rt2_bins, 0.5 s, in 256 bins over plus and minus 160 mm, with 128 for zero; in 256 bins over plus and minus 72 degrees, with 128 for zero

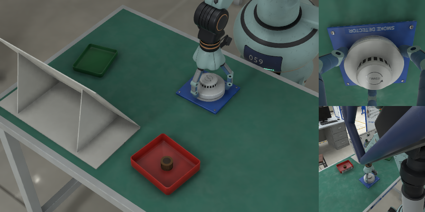R 368 -54 33, 0 0 -100, 66 75 0, 96, tips 0 -52 146, 51 29 147, -50 30 147. Base. Camera 1457 449 1172, -59 -37 -72, -51 86 -3

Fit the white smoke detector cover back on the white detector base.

0 128 128 127 128 128 27 109 128 128 128 128 128 128 128 128 128 128 128 128
